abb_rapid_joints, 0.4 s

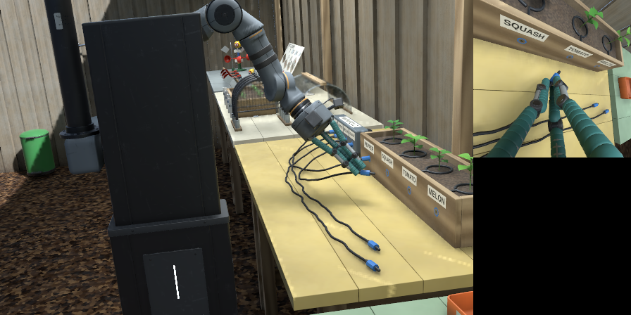R joints -33 124 60 95 66 -31 68, 59 -480 93, -41 -57 -71, -41 -58 70, 10. Torso joints 792. Base. Camera -1218 -91 526, 96 -6 -28, -9 -99 -9
MoveAbsJ [-32.7,124.5,60.3,95.2,66.4,-31.4,67.7], vmax, fine, tool0;
g_MoveTo 10.2;
Set_torso [791.8];
Set_base [0.0,0.0,0.0];

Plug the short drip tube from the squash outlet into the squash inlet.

MoveAbsJ [-39.2,133.5,60.1,97.5,30.9,-27.6,84.9], vmax, fine, tool0;
g_MoveTo 0.3;
Set_torso [790.8];
